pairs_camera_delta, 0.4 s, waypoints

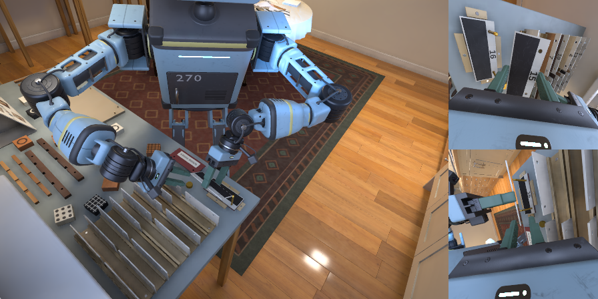R -125 87 798, 65 25 72, -49 86 14, 24. L -38 103 827, -40 87 29, -57 2 -82, 57. Base. Camera 767, 8 -70 -71

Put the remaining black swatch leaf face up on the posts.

R: position x=-134 y=+46 z=-38 rotation rx=-18.7 ry=-12.3 rz=+9.3 | L: position x=+38 y=-4 z=+36 rotation rx=+24.0 ry=+9.2 rz=-13.9 grip=-6 | base forward=+0 left=+0 turn_left=+0.0
